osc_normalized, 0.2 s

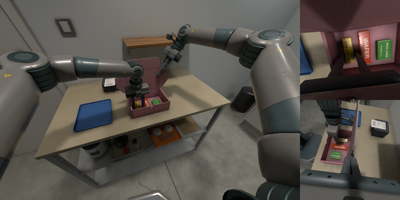R 722 -194 185, -7 58 -81, 99 12 0, 3. L 609 -44 18, 0 0 -100, 12 -99 0, 43. Base. Camera 139 -19 484, 74 -16 -65, -21 -98 0

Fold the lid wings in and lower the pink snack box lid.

[0.004, 0.001, -0.004, 0.000, 0.000, 0.000, 1.00, 0.001, 0.002, 0.037, 0.000, 0.000, 0.000, 0.32, 0.000, 0.000, 0.000]
